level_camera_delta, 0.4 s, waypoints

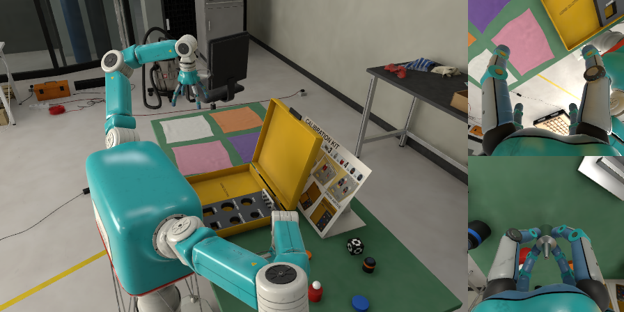R 128 878 666, 0 100 0, 41 0 91, 25, tips 0 -20 123, 21 0 124, 0 18 123, -18 0 123. L -177 595 1288, 0 100 0, 52 0 -86, 126, tips 0 73 123, 73 0 123, 0 -73 123, -73 0 123. Base. Camera 952, 0 56 83, 100 1 0

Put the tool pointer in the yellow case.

R493455550500500500485t500513494i481499492m501484492r516499492 L500500500 B500500500
